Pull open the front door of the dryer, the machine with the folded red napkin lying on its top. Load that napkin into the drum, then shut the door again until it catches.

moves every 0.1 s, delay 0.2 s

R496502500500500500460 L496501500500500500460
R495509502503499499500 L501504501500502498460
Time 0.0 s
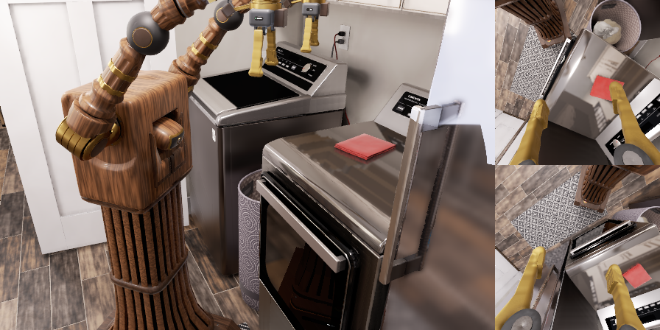C527 R513557473500600500534500594100e445538477 L550561557500600500534500594100e485539580

R495521506508499499500 L507509502500506496460
R493534511513498498500 L515515503501510493460
R492544516517498497500 L521520505501513491471
R491552521521499496500 L525523506502515489500
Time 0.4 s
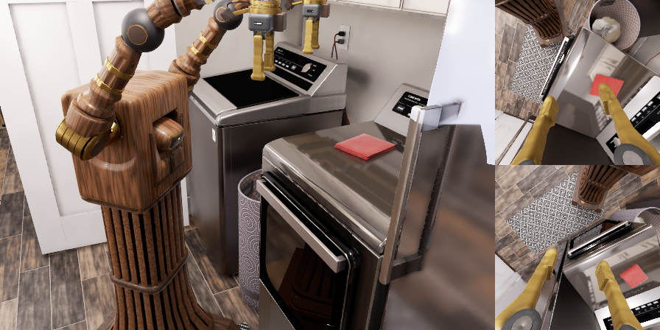C527 R512562475500600506533494594060e440535476 L552563558503600501539498592060e484538581

R490557525523500495500 L527525507503516489500
R491561527524502493500 L528526506503516488500
R491563528524504492500 L528527506504516488500
R491564529523506492500 L528528506504516488500
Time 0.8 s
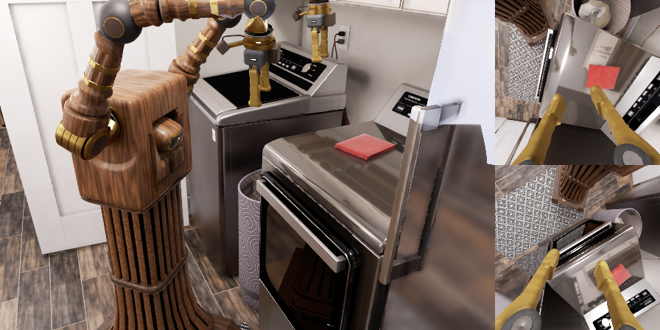C527 R510579482505595530531470590060e430530469 L561570560514599502553491584041e484537584

R491564530522507491500 L527528507505517488500
R492563530521508491500 L527529507505517488500
R493562529520509490500 L527529507506517488500
R494559528519511490500 L527530506506516489500
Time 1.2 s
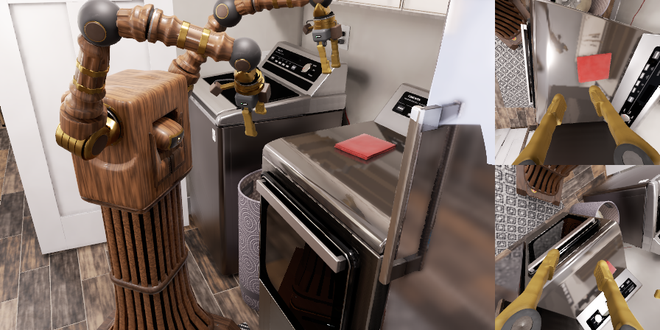C527 R509599492516584551533446578060e426531458 L571580563527596502566480573041e484537587

R495557527517512490500 L527531506507516489500
R495555527516512490500 L527532506507516489500
R495553526515512490500 L526533507508515489500
R496550524514512490500 L526533507508515489500
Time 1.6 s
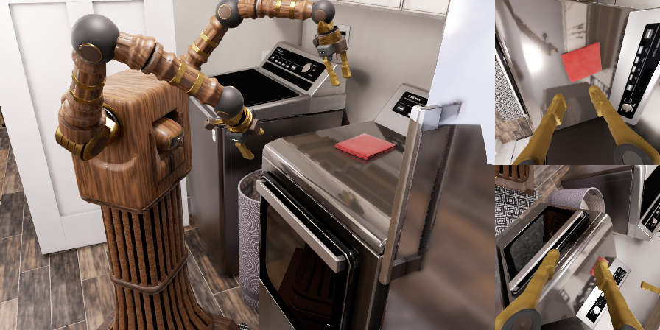C527 R508618501532570564534429561060e428539443 L580589565539592503574467558041e486539589

R496548523512513490500 L526534506508515489500
R497546522511513491500 L527536506509515489500
R498544520510513491500 L527537507509515489500
R499542519510513491500 L527539507509515489500
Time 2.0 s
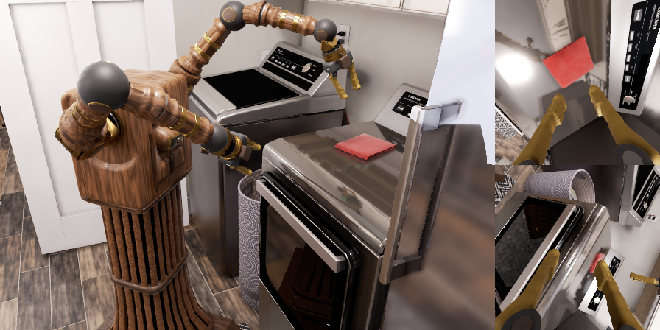C527 R507634510547556568533417546060e436562425 L590600567550587504578453541041e490541589

R499541518509513491500 L526541507510515489500
R500542519509513491500 L526543507510514489500
R501544520509514490500 L526546507510513489500
R502547522510515490500 L525545505509512490500
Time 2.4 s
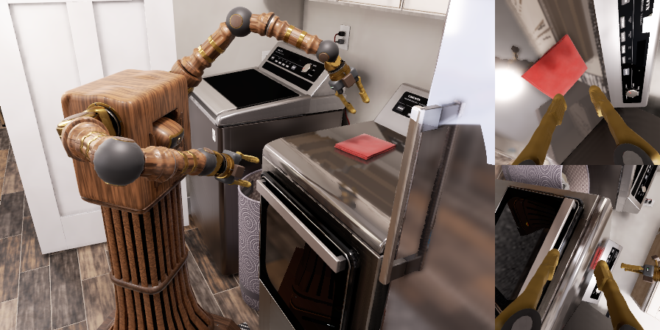C527 R506647516560545566531411533060e441595416 L599613570560580504577441523041e495547589

R502551525510517489500 L522543504508510492500
R503554527510517489500 L517537503506508494500
R504556528509517490500 L512531502505505495500
R505552526507515491500 L508525502
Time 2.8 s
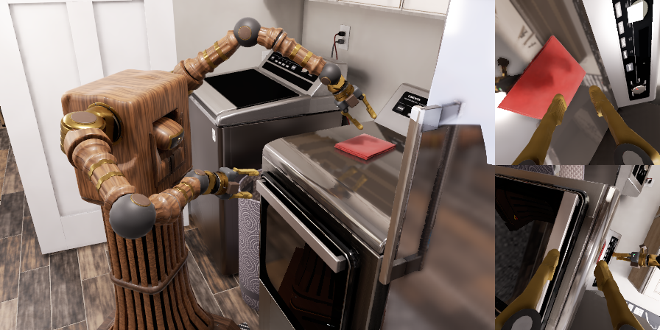C527 R508662524575532558525405519060e442629422 L607627571567574503574433508041e501555586

R506546521505511493500 L505521500502502498500
R505534515503507496500 L503516500
R503522509502504498500
hold
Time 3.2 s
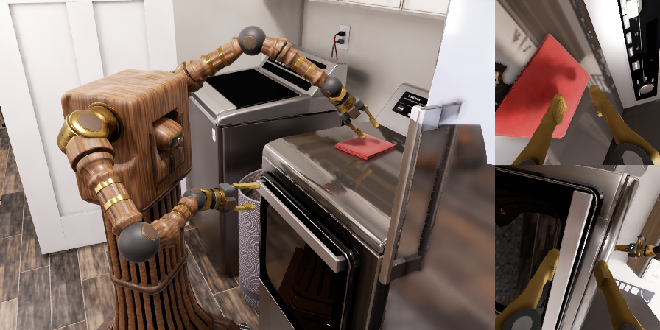C527 R510677531584522549519402510060e439650434 L610635572569572503572431504041e504560583

L498501499
hold
hold
hold
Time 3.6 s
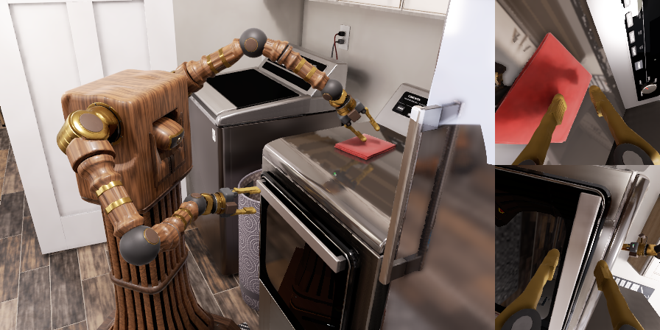C527 R510679532585521548519402509060e439652436 L610636572569572503572430504041e505560583

hold
hold
R498500499 L495499499
hold
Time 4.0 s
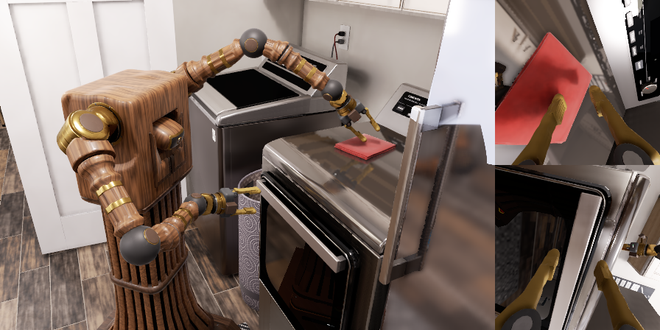C527 R511679532585521548519402509060e439652436 L610636572569572503572431504041e505561583

hold
R498500499
hold
hold
R503502501500499500500 L499506499
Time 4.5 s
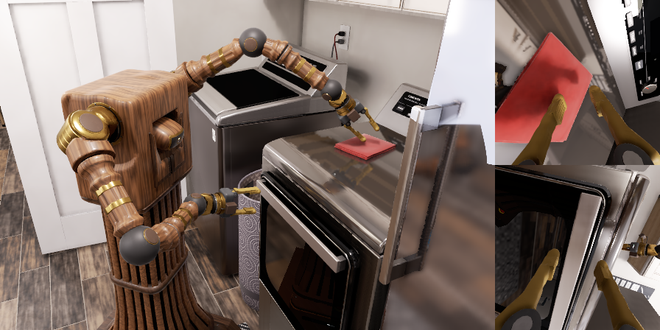C527 R510679532585521548519402509060e438652436 L610636572569572503572431504041e505560583

R509503504 L501513499
R515504507 L502517500
R518505508 L500516501
R518505508 L491510509
R517504507 L480505518
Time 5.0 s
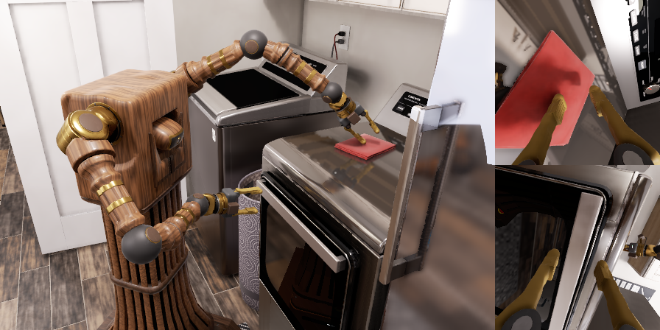C527 R514680534585521548519402509060e441652438 L611640572569572503572431504041e506563582

R516504507e510502514 L467505531501501500500
R515504506 L459504539
R513504506 L453504545
R511503505 L450504548
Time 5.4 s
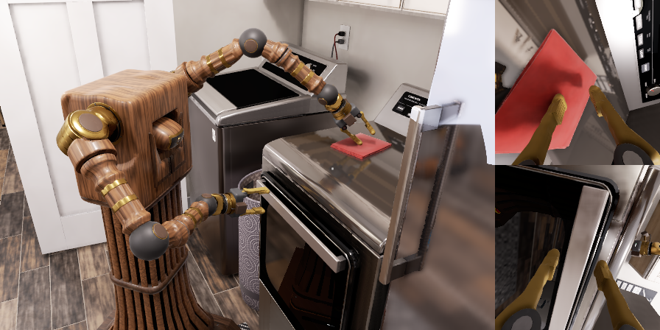C527 R519682536585521548519402509060e444653442 L605641578570571503571430503040e502557582

R510503504 L449504549
R508502504 L450503548500499501500
R507502503 L455503543
R507502503 L461503537
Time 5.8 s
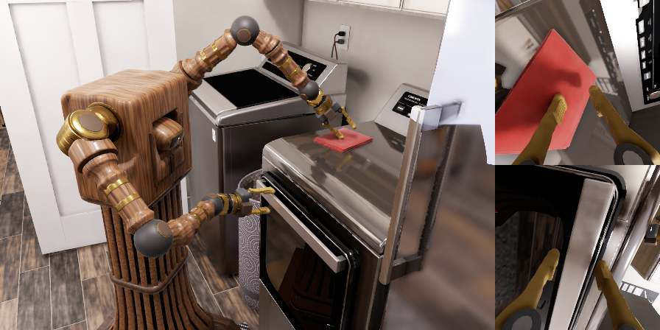C527 R523683538585521548519402509060e446653445 L591641593570571503571430503040e496548583

R506502502 L468503530
R505502503 L474503524
L482503516
hold
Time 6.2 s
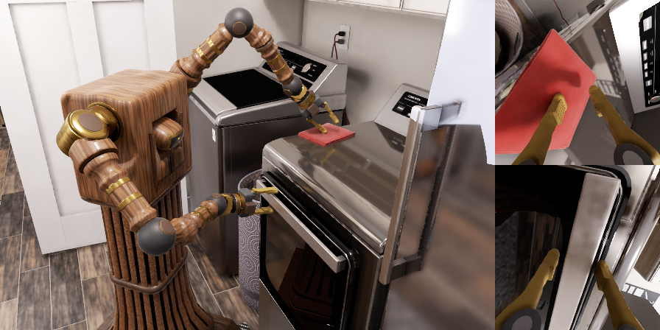C527 R526683539585521548519402509060e447653446 L580641604570571503571430503040e492544585

hold
hold
hold
R499500500500499500460 L497496501
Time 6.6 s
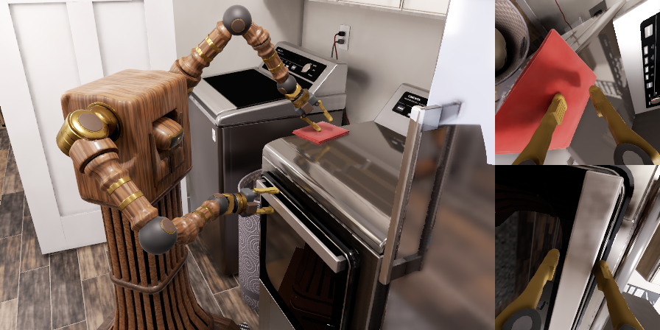C527 R527684539585521548519402509060e447653447 L577641607570571503571430503040e492543586

R499500500500499500460 L496490502500500500500
R499500499500500500460 L494485506500503497500
R497500498500500500460 L490484512500507494500
R491501495500498500490 L486488519500511491500
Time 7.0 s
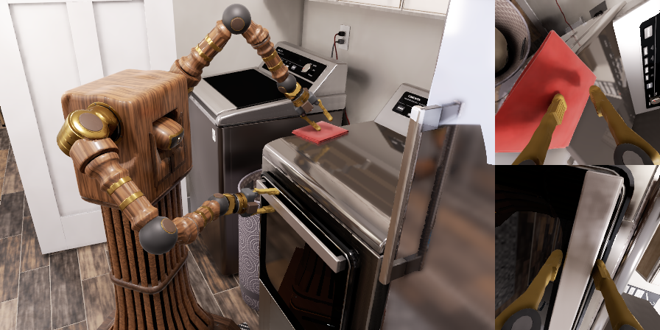C527 R527683540585521549519402509041e447653447 L576639608570571503571430503041e490542588

R483501490500495499490 L483493524500515489500
R469501482500491499490 L480496526499516487500e507506534
R454501471500487499500 L478497526499517486500
R440501460499484499500 L477498524498517486500
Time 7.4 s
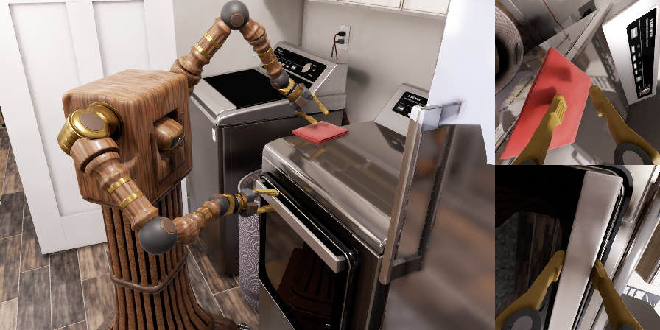C527 R525683539583521552519402509041e446652444 L573636615577563492563423494041e489540595

R441501456499483499500 L479500524497517486500
R448500455500483499500e440494455 L484506525496517487500
R451500454500483499500e429502464 L485507523496517487500
R456500456499486499500 L483505519495518487500
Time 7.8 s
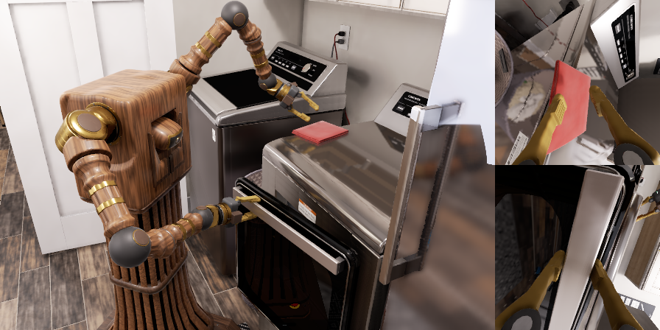C527 R507683526571521567516402513041e430649427 L566636624583551475549414486041e491543610

R462500458499488499500e428518492 L482504517495518487500
R467501460499490499500e432519501 L484506517494517487500
R468501457499489499500e440512502 L487509515493517488500
R465501448499488499500e451498496 L488510511492517488500
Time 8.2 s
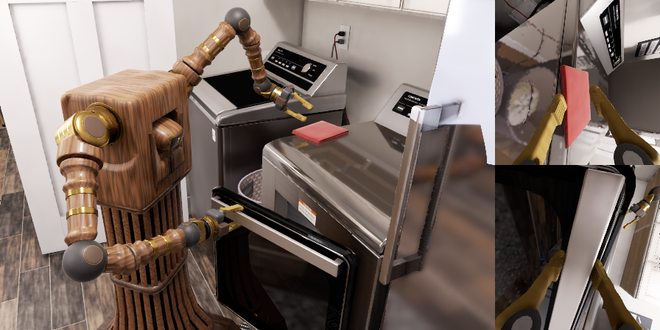C527 R494683513559521578514402516041e406653421 L562638629582537457533407482041e491551626

R463501440499486498500e464483486 L489509509492517488500
R465501434499485498500e478470478 L490510506492517489500
R468501432500485499500e491462474 L492511504491517489500
R472501430499485499500e501461475 L495513500491517490500
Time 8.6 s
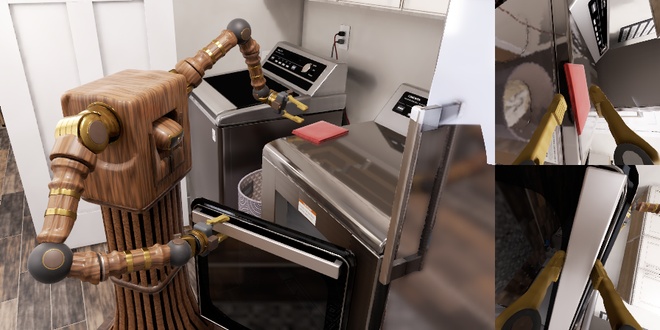C527 R483683495546521586510402518041e391650418 L559641633576522439517402486041e492562639

R476501427499485499500 L497513496490517490500
R481501425499484499500 L502512489491517491500
R485500425499484499500 L507511482491515492500
R490500425499484499500 L513507475494510495500
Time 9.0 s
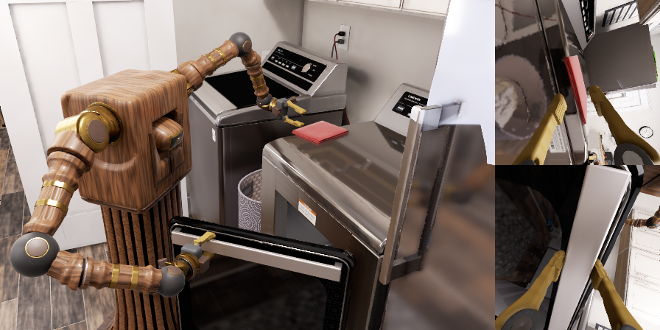C527 R476683473531520593505402520040e391639411 L559645632564507424504400495041e493577647

R494500426499484499500 L516504472496506497500
R498500430499485499500e542507505 L516501472
R501501435500486499500e549507509 L514500475
R503501444500488499500e554504510 L511500480
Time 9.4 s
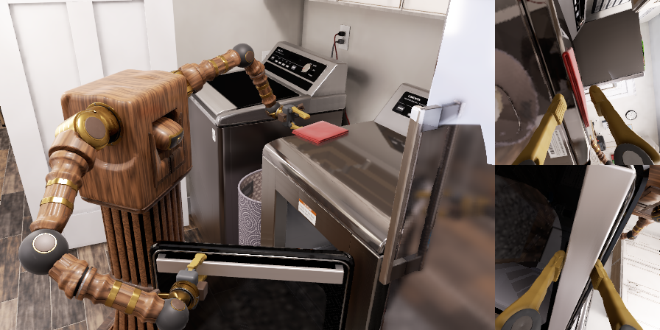C527 R473684449513520597500402520040e400638411 L564648624557500418500400500041e496584647

R504501454500490500500 L508500484
R503500470499493500500 L504499489
R501500484
hold
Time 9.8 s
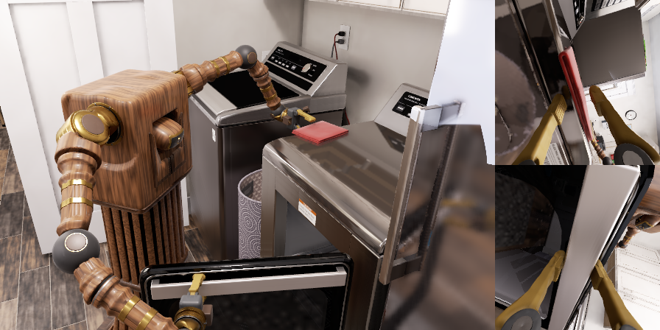C527 R475684433501520598497402520040e415639414 L567648619556500417500400500041e498585645

hold
hold
hold
hold
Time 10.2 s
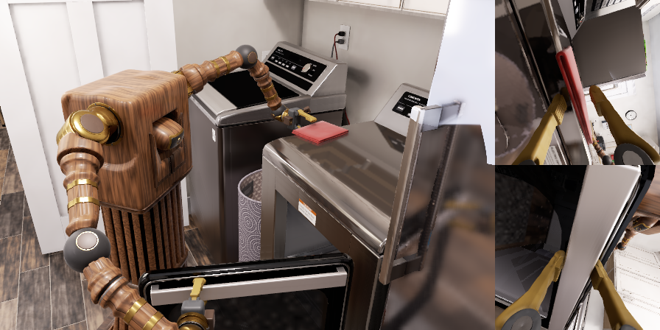C527 R475684432500520598497402520040e417639414 L568648618556500417500400500041e498584645

hold
hold
L498499500
hold
hold
hold
L498499499500500500460
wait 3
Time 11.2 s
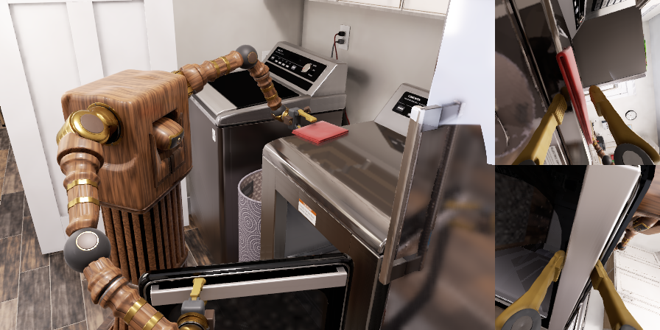C527 R475684432500520598497402520040e417639414 L568648618556500417500400500027e498584645

hold
hold
L498494497500499500500
L498485494501497500500
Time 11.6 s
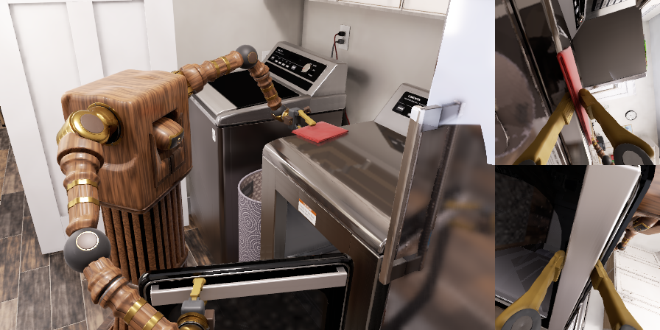C527 R475684432500520598497402520040e417639414 L568648618556500417500400500006e498584645

L498476485501493501500
L498470473502488503500
L497469462502483505500
L495472455503480507500
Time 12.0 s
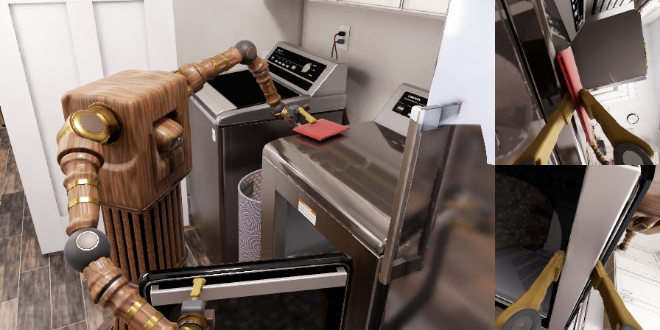C527 R475684432500520598497402520040e418639414 L568642615562501421501400499006e496576643

L492476452503479508500
L490480451502479508500
L489483453502481508500e493467474
L488485455501482509500e496471471
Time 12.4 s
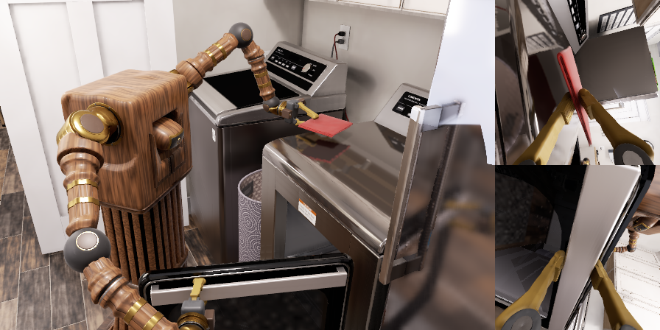C527 R475684432500520598497402520040e418639414 L567633600578508438509400498006e492560636

L487486457501484508500e498473466
L486487458501484508500e499475461
L486488459501485508500
L485488459500485508500
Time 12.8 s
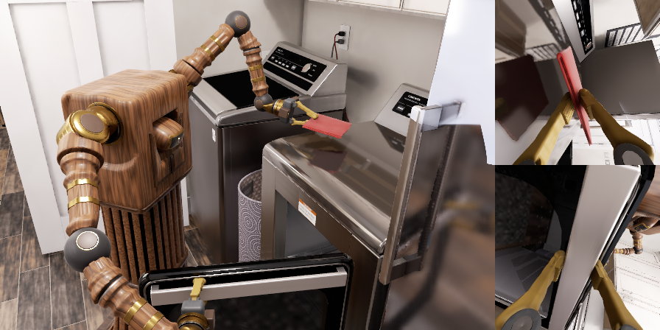C527 R475684432500520598497402520040e418639414 L564629586587516454518402499006e490550625

L484488459500486508500
L482488459499486508500
L481488459499487508500e486479446
L479487458499487508500e481479447
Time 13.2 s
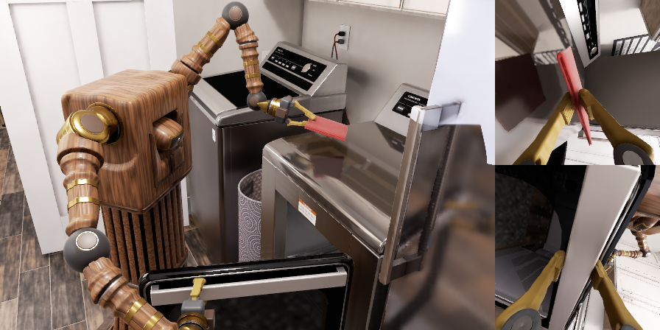C527 R475684432500520598497402520040e417639414 L560625573592524468527404503006e488541609

L477487458499488509500
L476486457498488509500
L474487458498488509500
L474488459498489509500e464487454
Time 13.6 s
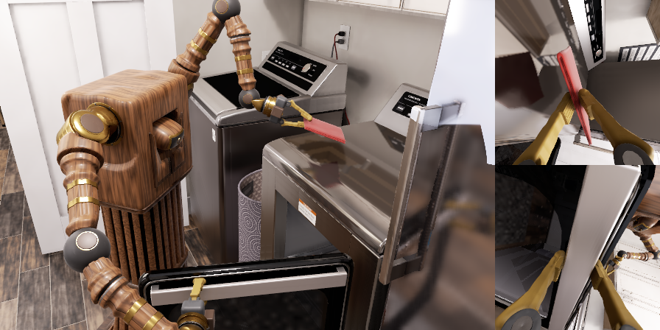C527 R475684432500520598497402520040e417639414 L554621559593533481535407508006e480533591

L474489461497490509500
L474491462497491509500e466493466
L473491462497491509500e473496475
L471492460497491509500e483498485
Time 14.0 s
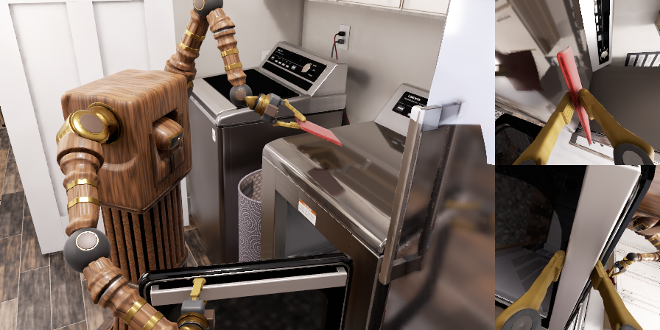C527 R475684432500520598497402520040e418639414 L546617547591541491542411515006e466529576

L467494458496490510500e496501495
L462496455496489511500e512504502
L456502454495487513500e527510503
L451509455495485515500e532514495
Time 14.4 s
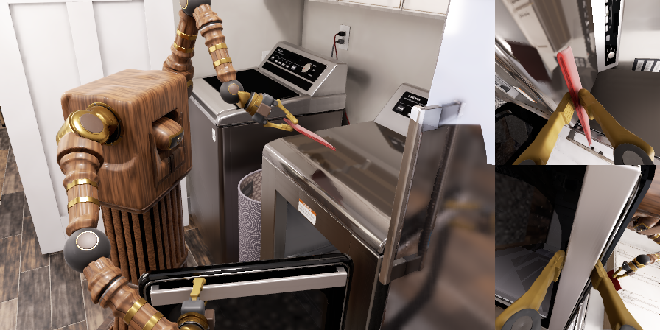C527 R475684432500520598497402520040e418639414 L537615534587550499549416523006e461528572

L451518462494485515500
L455525471495485514500
L465524481496488511500
L478516490
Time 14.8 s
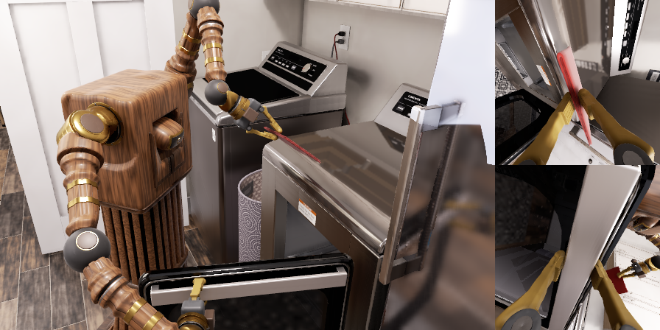C527 R475684432500520598497402520040e417639414 L522619521577563509556426536006e468532569

L489508496
hold
hold
hold
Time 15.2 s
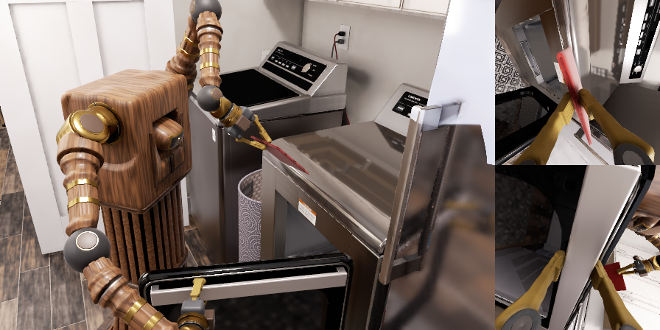C527 R475684432500520598497402520040e418639414 L517623518573568512558430542006e469534565

hold
hold
hold
L499500499
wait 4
L498501500
L498502500
Re501503500 L498503500e504505501
L498505499e504507502
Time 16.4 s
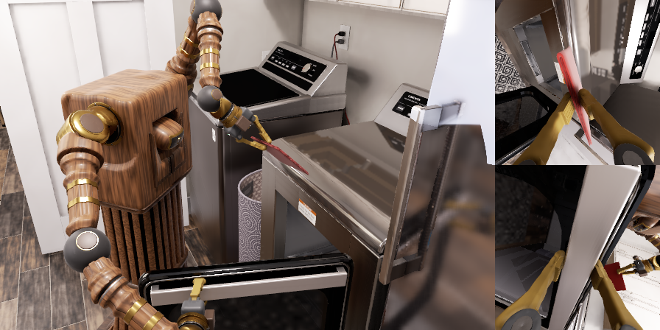C527 R475684432500520598497402520040e418639414 L518624518573568512558430542006e469534565

Re499505498 L498507499e504509502
Re499504497 L499508499e504510502
Re498505496 L499509500e504512502
R498499499e498506496 L499511500e504513502
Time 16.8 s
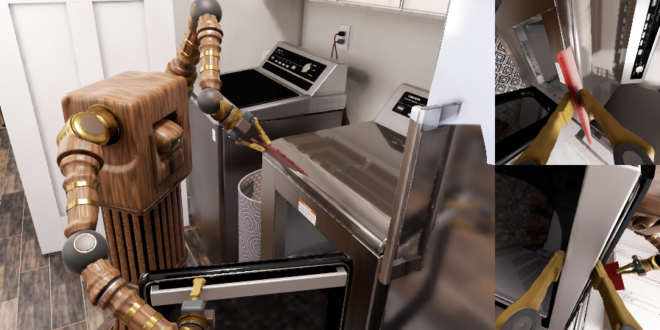C527 R475684432500520598497402520040e416640414 L518626518573568512558430542006e469536565

Re497507496 L498513500e504515502
Re497508495 L498515499e504517501
Re496509495 L498516499e504518501
Re496510495 L498518499e504520501
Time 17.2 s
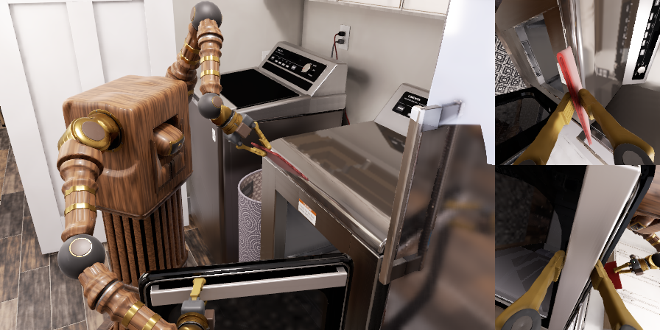C527 R475684432500520598497402520040e414642412 L518630518573568512558430542006e469540565

Re496510495 L498519500e504521502
Re496511495 L498521500e504523502
Re496512495 L498522500e504524502
Re496513495 L498523500e504525502
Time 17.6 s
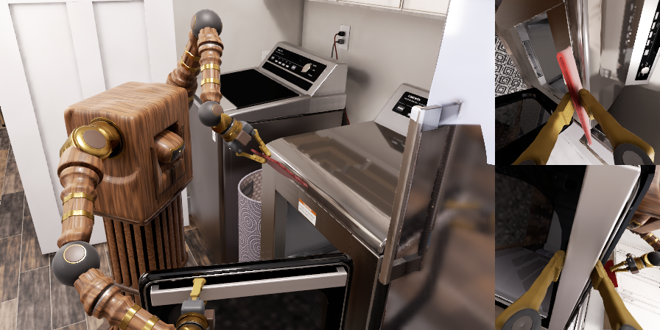C527 R475684432500520598497402520040e411646410 L518636518573568512558430542006e469546565

Re496514495 L498524499e504526501
Re496515495 L498525499e504527501
Re497516495 L498526499e504528501
Re497516496 L498527500e504529501
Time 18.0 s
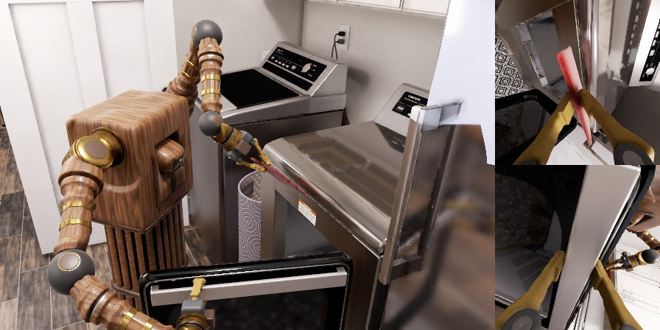C527 R475684432500520598497402520040e409650408 L518644518573568512558430542006e469554565

Re498516496 L498528500e504529501
Re498517496 L498529500e505530500
Re499517496 L498530500e505530499
Re499517497 L498531500e505530499
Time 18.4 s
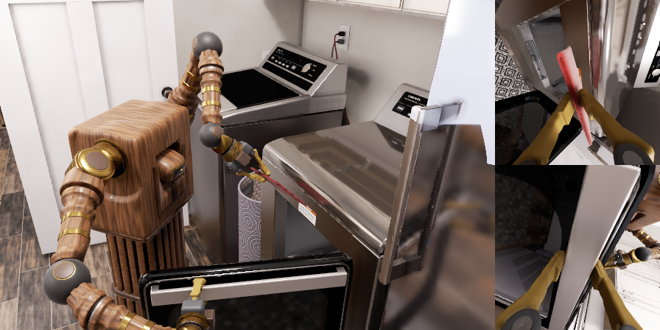C527 R475684432500520598497402520040e407655406 L518653518573568512558430542006e469563565

Re500517497 L498530499e505530499
Re500518497 L498530499e504530499
Re501519498 L498528500e504530501
Re501519498 L499528500e504530501
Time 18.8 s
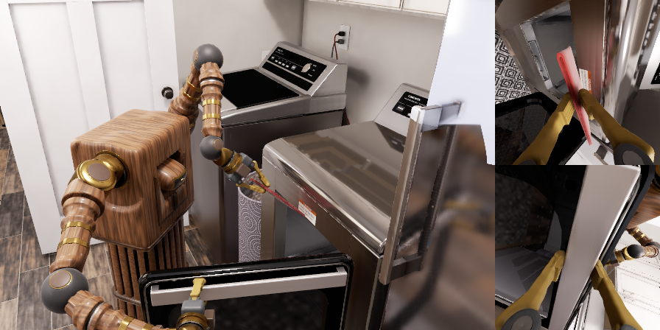C527 R475684432500520598497402520040e405660405 L518662518573568512558430542006e469572564

Re502519498 L498528500e504530501
Re502519498 L499527499e504529501
Re502519498 L498527499e504529501
Re503519498 L498527500e504529501
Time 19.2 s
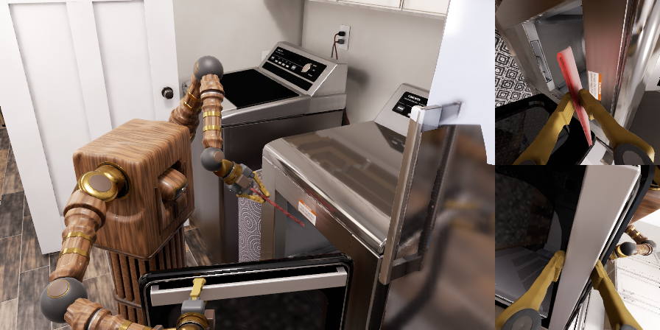C527 R475684432500520598497402520040e404666404 L518671518573568512558430542006e469581564

Re503520499 L498528500e504529501
Re504520499 L498527500e503529501
Re505520499 L499527500e503529501
Re505520499 L499527500e503529501
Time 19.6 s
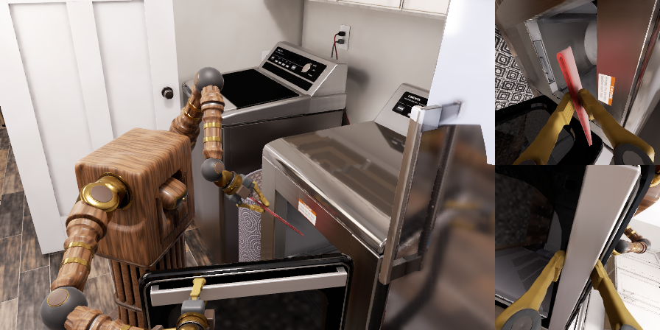C527 R475684432500520598497402520040e403672404 L518680518573568512558430542006e469590564

Re505520499 L499527499e504529501
Re506520499 L498527499e504529501
Re506520499 L498527499e504529501
Re507521500 L498527500e504529501
